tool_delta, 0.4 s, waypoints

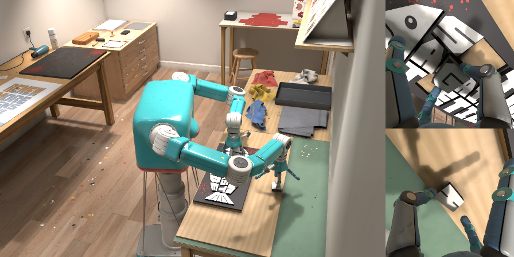R 347 1149 1328, -1 100 -1, 7 1 100, 61, tips 0 -37 123, 96 0 109, 0 37 124, -96 0 109. L 160 1142 1511, 1 100 1, 95 0 -31, 48, tips 0 30 123, 87 0 115, 0 -31 123, -87 0 116. Base. Camera 1212, -2 54 84, 100 4 0

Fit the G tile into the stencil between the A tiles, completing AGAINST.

R500501506500500500501t500500500i500500500m500500500r500500500 L500500502500500500486t500496499i500500500m500505499r500500500 B500500500
